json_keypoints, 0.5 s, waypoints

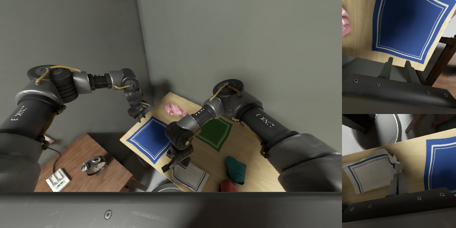R 301 -30 852, 4 6 -100, 56 83 7, 2. L 549 187 913, 0 0 -100, -83 55 0, 33. Base. Head 0 52. Camera 125 0 1503, 61 0 -79, 0 -100 0
{"right": {"points": [296.1, -37.0, 971.7, 295.2, -39.1, 851.2, 307.6, -20.9, 852.8]}, "left": {"points": [549.4, 186.8, 1032.8, 526.9, 201.7, 912.9, 570.9, 172.4, 912.7]}, "base": [0.0, 0.0, 0.000], "head": [0.000, 0.909]}

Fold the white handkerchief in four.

{"right": {"points": [233.0, -135.8, 977.8, 246.0, -118.0, 859.4, 256.8, -102.0, 864.7]}, "left": {"points": [548.8, 186.6, 1032.8, 526.4, 201.6, 912.9, 570.4, 172.3, 912.7]}, "base": [0.0, 0.0, 0.001], "head": [0.005, 0.910]}
